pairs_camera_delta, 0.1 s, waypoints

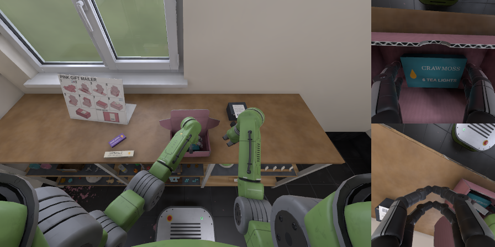R 238 89 744, 0 41 91, -90 40 -18, 0, tips 19 -8 146, 18 4 146, -18 5 146, -18 -8 146. L 23 125 865, 0 43 90, -100 2 -1, 126, tips 19 74 147, 18 -74 147, -18 -74 147, -18 74 147. Base. Head 0 54. Camera 1600, 0 -58 -81

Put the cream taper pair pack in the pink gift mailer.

R: position x=+0 y=+0 z=+0 rotation rx=-0.1 ry=-0.1 rz=-0.2 grip=+1 thumb thumb_x=+0 thumb_y=+3 thumb_z=+0 index index_x=+0 index_y=-2 index_z=-1 middle middle_x=+0 middle_y=-3 middle_z=-2 ring ring_x=+0 ring_y=+4 ring_z=-1 | L: position x=+0 y=-6 z=-8 rotation rx=+0.1 ry=+0.4 rz=+0.0 thumb thumb_x=+0 thumb_y=+0 thumb_z=+0 index index_x=+0 index_y=+0 index_z=+0 middle middle_x=+0 middle_y=+0 middle_z=+0 ring ring_x=+0 ring_y=+0 ring_z=+0 | base forward=+0 left=+1 turn_left=+0.0 | head pan=+0.6 tilt=+0.0
